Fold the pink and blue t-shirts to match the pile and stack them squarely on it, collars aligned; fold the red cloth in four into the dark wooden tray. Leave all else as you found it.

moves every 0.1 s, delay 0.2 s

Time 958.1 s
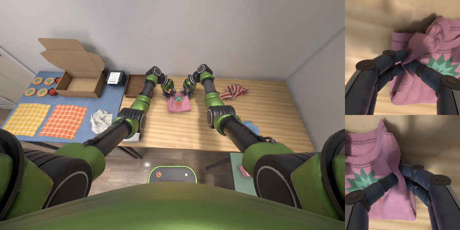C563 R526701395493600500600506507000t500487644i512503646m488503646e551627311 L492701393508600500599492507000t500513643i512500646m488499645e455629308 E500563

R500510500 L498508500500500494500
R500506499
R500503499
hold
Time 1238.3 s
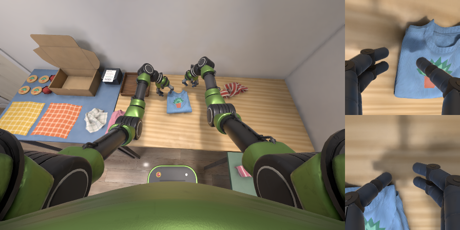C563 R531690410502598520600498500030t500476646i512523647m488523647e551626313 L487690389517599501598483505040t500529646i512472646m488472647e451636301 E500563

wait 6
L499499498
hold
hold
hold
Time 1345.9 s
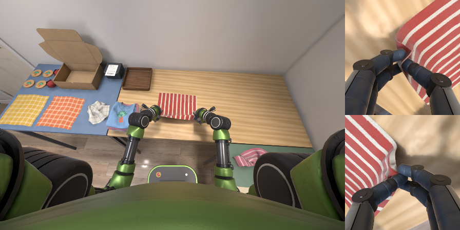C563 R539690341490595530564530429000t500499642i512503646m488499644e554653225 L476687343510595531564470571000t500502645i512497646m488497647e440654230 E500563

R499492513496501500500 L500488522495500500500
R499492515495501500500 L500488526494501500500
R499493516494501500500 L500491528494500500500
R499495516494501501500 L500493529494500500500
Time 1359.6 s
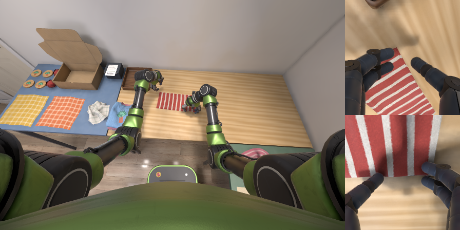C563 R531702361500600500600500495055t500463645i512536646m488535646e553651273 L473687404506597523564478574024t500521645i512480646m488480647e449642291 E500563

R502487498t500528490i500478494m500478494 L509497487500516504500
R503485499t500530489i500476493m500476493 L512498484500519504500
R504485499t500522491i500480494m500480494 L514498482500520505500
R505486500t500484508i500510505m500510505 L515498481499518505500
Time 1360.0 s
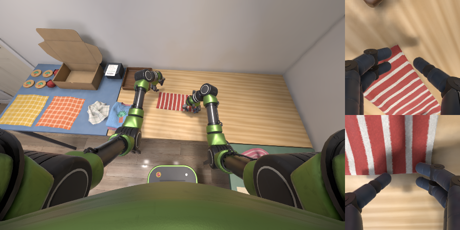C563 R531700360500600500600500495025t500480642i512523645m488523645e553651273 L475686402506597523572480567031t500525645i512476646m488476647e449643291 E500563

R504490500t500479509i500515506 L512499485499513503500
Rt500479509 L507499491
hold
hold
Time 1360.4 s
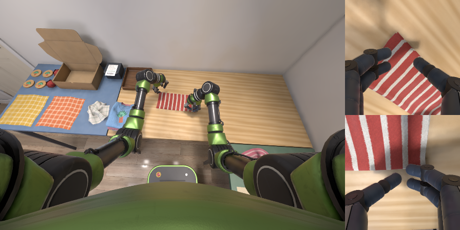C563 R532696361500600500600500495016t500484643i512517645m488517645e553650274 L479686396505598521585485551031t500525645i512476646m488476647e450643290 E500563

Rm500501500
R501499500t500499500 L501499497
R505497502 L506499493500502501500
R511494505500501500500 L512499487499505501500
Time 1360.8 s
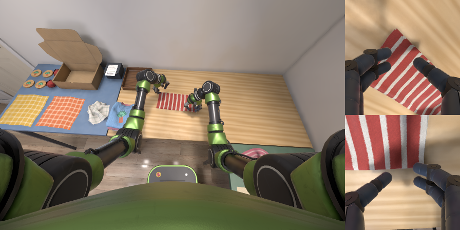C563 R533695361500600500600500495031t500476646i512523646m488524647e553650274 L480686395506598521586485549031t500525645i512476646m488476647e450643290 E500563

R517490510 L520499480498508502500
R522488513500502500500 L527500474497510503500
R525487515500502500500 L531500470496511503500
R525488516500502500500 L533500469496512504500
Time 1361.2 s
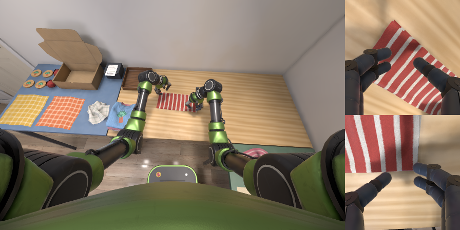C563 R536693363500600500600500494031t500475645i512523646m488524647e554650275 L484686391505598519589486545031t500525645i512476646m488476647e451644288 E500563

R524489516500502500500 L533499469496512503500
R522489516500502500500 L533500470496512503500
R520491515 L533500470496512503500
R518492515501502500500 L533500471496512503500
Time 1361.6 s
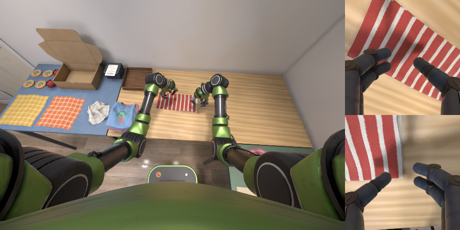C563 R544690368500600500600500492031t500475645i512523646m488524647e556648281 L495686382503599515594492533031t500525645i512476646m488476647e454645285 E500563

R517495515 L534500471496512503500
R516495515 L534501471496511502500
R515496515500501500500 L535501472497511501500
R515497515 L535501473497510501500
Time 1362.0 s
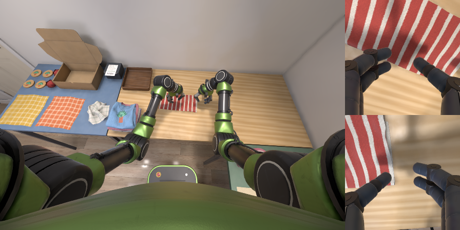C563 R550688373500600500599500490031t500475645i512523646m488524647e558646286 L505686373502599510598496521031t500525645i512476646m488476647e457646283 E500563

R514497515 L535501473497510501500
R513497515 L535502473496510501500
R512497515500501499500 L536502473496510501500
R511497515 L536503474496510500500
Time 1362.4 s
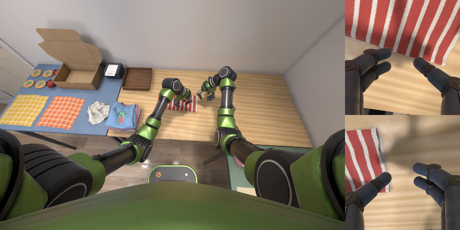C563 R555687379499600500599501489031t500475645i512523646m488524647e560643291 L517687364501600507600499509031t500525645i512476646m488476647e461646282 E500563

R509498515 L537502475496510500500
R508498514 L535503476497509500500
R505499512 L530502480497508501500
R504498509 L522502484498506501500
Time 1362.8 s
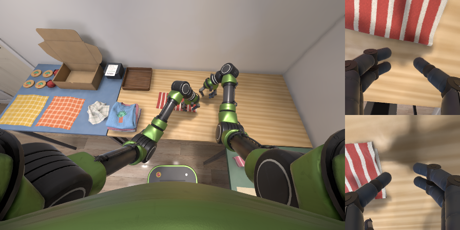C563 R558687384500600500599500488031t500475645i512523646m488524647e562640296 L529688356501600502600499498031t500525645i512476646m488476647e465645281 E500563

L512501490
hold
L501499498
hold
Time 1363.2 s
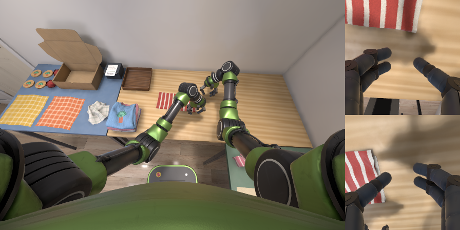C563 R560686387500600500599500488031t500475645i512523646m488524647e563637299 L536689351499600500600501492031t500525645i512476646m488476647e469643282 E500563

hold
hold
hold
R498499499
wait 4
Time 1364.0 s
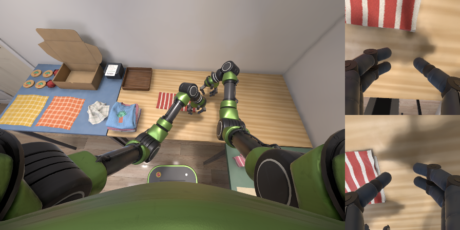C563 R560686387500600500599500488031t500475645i512523646m488524647e563637299 L536689351500600500600500492031t500525645i512476646m488476647e469643282 E500563

B505500500
B516500500
B527500500
B533500500
B529500500
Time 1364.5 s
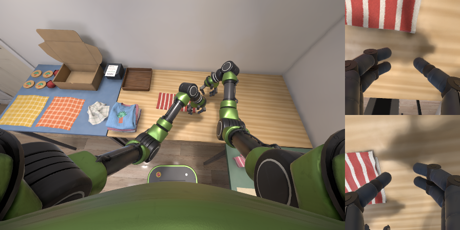C563 R560686388500600500599500488031t500475645i512523646m488524647e563637302 L536688352500600500600500492031t500525645i512476646m488476647e469643284 E500563

B518500500
hold
hold
hold
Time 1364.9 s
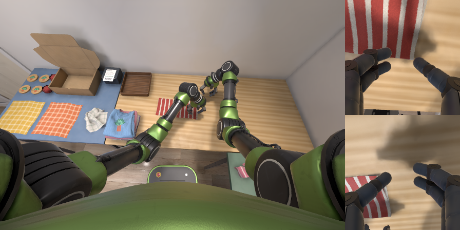C563 R560687385500600499599500488031t500475645i512523646m488524647e563637296 L536690350500600499600500492031t500525645i512476646m488476647e469643279 E500563

hold
hold
hold
hold
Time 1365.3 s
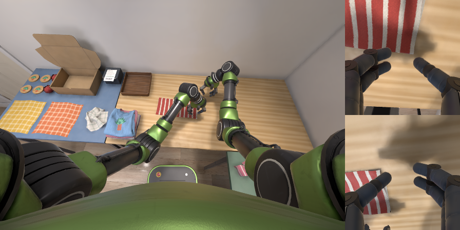C563 R560686388500600500599500488031t500475645i512523646m488524647e563637301 L536688352500600501600500492031t500525645i512476646m488476647e469644284 E500563

hold
hold
hold
hold
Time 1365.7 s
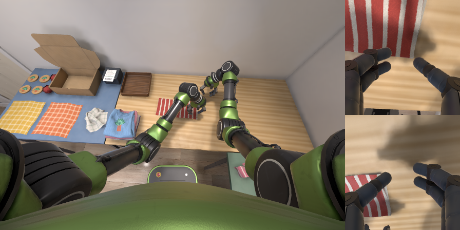C563 R560687386500600500599500488031t500475645i512523646m488524647e563637299 L536689351500600500600500492031t500525645i512476646m488476647e469643281 E500563

hold
L502502500
L505504499500501501500
L508509500500501502500
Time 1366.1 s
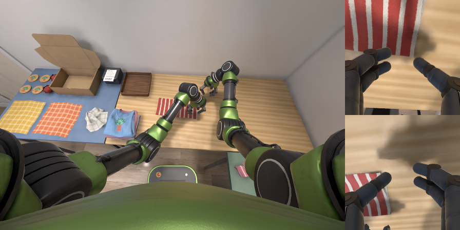C563 R560686387500600500599500488031t500475645i512523646m488524647e563637300 L536689351500600500600500492031t500525645i512476646m488476647e469643282 E500563

L510512500500501503500
L510516501500501504500
L509517501
R499499499 L506518501500501503500
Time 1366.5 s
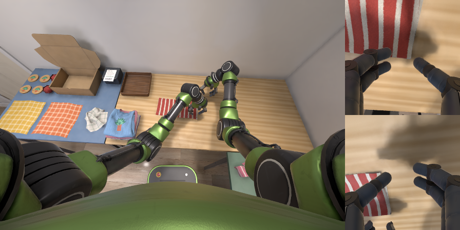C563 R560686387500600500599500488031t500475645i512523646m488524647e563637300 L538691352498600500600502491031t500525645i512476646m488476647e471642283 E500563

L504519500
L502516500
L501513499501500501500
L500508499
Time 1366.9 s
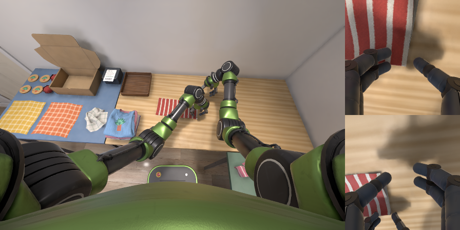C563 R559686387500600500599500488031t500475645i512523646m488524647e563637299 L541697352494600499599506490031t500525645i512476646m488476647e474640285 E500563

hold
hold
hold
hold
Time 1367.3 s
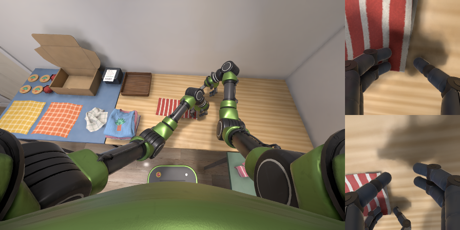C563 R559686387500600500599500488031t500475645i512523646m488524647e563637299 L541701352493600500599507490031t500525645i512476646m488476647e475640285 E500563

L499500499
L499502499
L499503499
L498504499
L498503499
L498504499
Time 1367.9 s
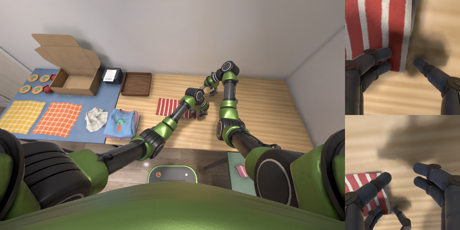C563 R559686387500600500599500488031t500475645i512523646m488524647e563637299 L541702352493600500599507490031t500525645i512476646m488476647e475640285 E500563

L499504499
hold
L498503499t500501501
hold
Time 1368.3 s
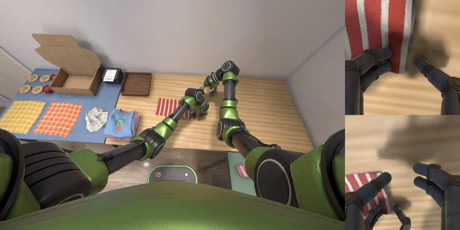C563 R560686387500600500599500488031t500475645i512523646m488524647e563637300 L541702352493600500599507490031t500524645i512476646m488476646e475640285 E500563

Lt500502501
Lt500502501
Lt500503501
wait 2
Lt500497501i500505500m500504500
L497503499
L495503499t500496500m500504500
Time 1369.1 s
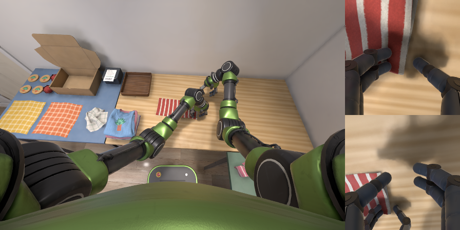C563 R560686387500600500599500488031t500475645i512523646m488524647e563637300 L541702353494600500599506490031t500524645i512476646m488476646e475640286 E500563

L494503499t500495500i500505500m500505500
L493503499t500495500i500505500
L493502499t500495500m500504500
L493502499t500495500i500505500m500505500
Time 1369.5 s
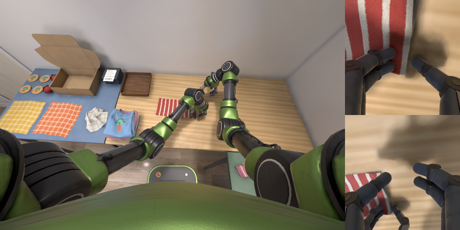C563 R559686387500600500599500488031t500475645i512523646m488524647e563637300 L541702353494600500599506490022t500521645i512482646m488481646e474640285 E500563

L494502499t500495500i500505500
L494502499t500496500i500505500m500504500
L495502499t500496500i500505500m500504500
L494502499t500496500i500505500m500504500
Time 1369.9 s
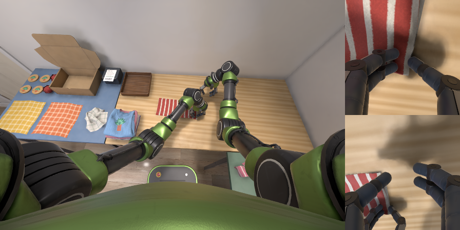C563 R559686387500600500599500488031t500475645i512523646m488524647e563637300 L539702353494600500599506490011t500516645i512487647m488487646e474641285 E500563

L494503499t500496500i500505500m500504500
Lt500496500i500505500m500504500
Lt500496500i500505500m500504500
Lt500496500i500505500m500504500
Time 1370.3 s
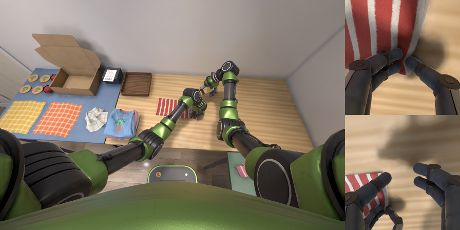C563 R559686387500600500599500488031t500475645i512523646m488524647e563637300 L538703353494600500599506490003t500512645i512492647m488491646e473641285 E500563

Lt500495500i500506500m500504501
Lt500494500m500504501
Li500501499m500505500
Lt500492496i500507497m500506497
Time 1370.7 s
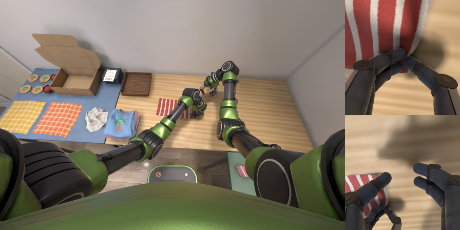C563 R560686387500600500599500488031t500475645i512523646m488524647e563637300 L538702353493600500599507490000t500510646i512496647m488494647e473641285 E500563

L497504499t500481489i500516492m500515492
Lt500472482i500524487m500522487
Lt500469480i500525485m500524486
Lt500470481i500525486
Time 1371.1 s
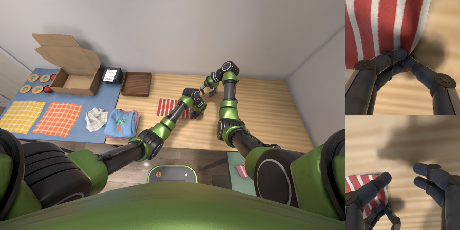C563 R560686387500600500599500488031t500475645i512523646m488524647e563637300 L538702353493600500599507490000t500508646i512497647m488496646e473641285 E500563

Li500524486m500523487
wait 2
R498500499 L499502498501500500500
R495501498 L499501498502500500500
R491502496 L499500498505499499500
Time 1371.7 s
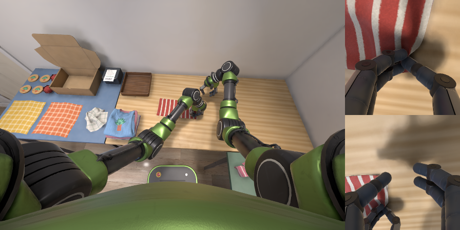C563 R560686387500600500599500488031t500475645i512523646m488524647e563637300 L538702353493600500599507490000t500507645i512498646m488497646e473641285 E500563

R488503495 L498499498508498499500
R485504494 L498498498510498499500
R484504493 L498497498511498499500
R484505492 L498496497513497498500
